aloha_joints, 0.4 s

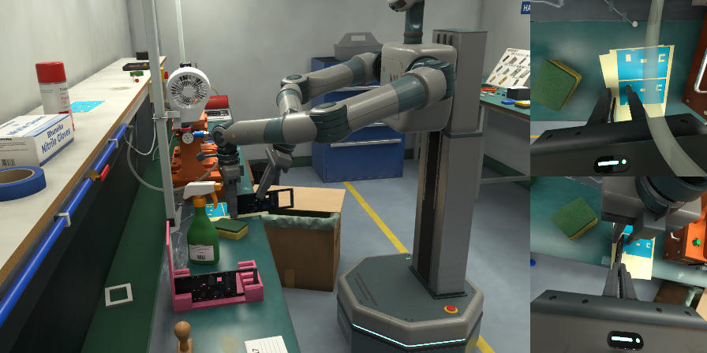R joints 82 -20 -96 64 59 -88 81, 636 237 71, 42 -11 -90, 6 -99 15, 5. L joints 80 29 -92 68 84 -81 48, 730 232 13, -2 1 -100, 14 -99 -1, 35. Torso joints 630. Base. Camera 784 1658 632, -11 -94 -33, -99 13 -3
[1.398, 0.498, -1.610, 1.186, 1.474, -1.420, 0.842, 0.27, 1.436, -0.343, -1.682, 1.115, 1.038, -1.537, 1.414, 0.04, 0.630, 0.000, 0.000, 0.000]

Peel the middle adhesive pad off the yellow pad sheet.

[1.379, 0.478, -1.610, 1.144, 1.477, -1.414, 0.822, 0.28, 1.435, -0.347, -1.695, 1.101, 1.046, -1.521, 1.410, 0.00, 0.629, 0.000, 0.000, 0.000]
